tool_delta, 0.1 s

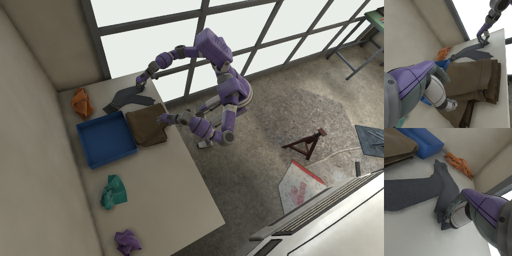R -200 1454 1121, -3 100 -1, -93 -3 -37, 0, tips 18 48 120, 19 59 126, 4 53 124, -12 52 122. L 6 1305 723, -16 99 5, 93 17 -31, 51, tips 15 -14 124, 21 -80 126, 4 -80 126, -12 -81 122. Base. Camera 1469, 13 87 47, 99 -15 0

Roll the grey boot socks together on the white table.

R500500503501500500500t502523487i501477490m500493497r500499500 L500500500500500500501t500500500i500501500m500501500r500501500 B500500500
